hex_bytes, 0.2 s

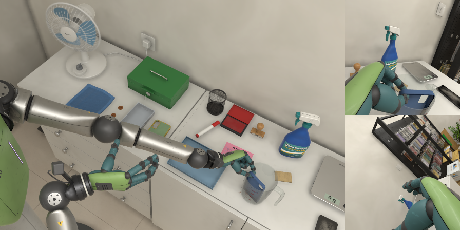R -72 764 457, 48 6 88, 88 -9 -47, 96, tips 15 -12 123, 21 106 124, 4 106 125, -13 107 122, -28 104 102. L 331 1114 580, 69 59 -42, -65 25 -72, 0, tips 15 -40 123, 16 -53 124, 6 -44 68, -9 -40 60, -21 -39 55. Camera 1270, 3 80 60, 100 -3 0

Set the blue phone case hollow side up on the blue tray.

8008008008008008000008008008008008008008008008008008008008008008008037FC7FD800800800FFF8008008008008008008007FF7EE7FA7FA7EF7FE7FF7F1
